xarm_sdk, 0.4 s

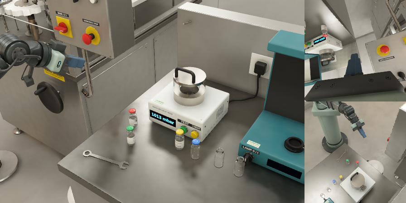R 743 487 222, 66 52 -55, -56 82 10, 0. Camera 840 -425 727, 10 80 -60, 99 -16 -4
arm.set_servo_cartesian([742.8, 487.5, 222.3, 169.9, 55.9, -154.0])
arm.set_gripper_position(0)

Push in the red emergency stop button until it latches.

arm.set_servo_cartesian([705.6, 562.9, 225.3, 173.4, 69.3, -144.0])
arm.set_gripper_position(4)
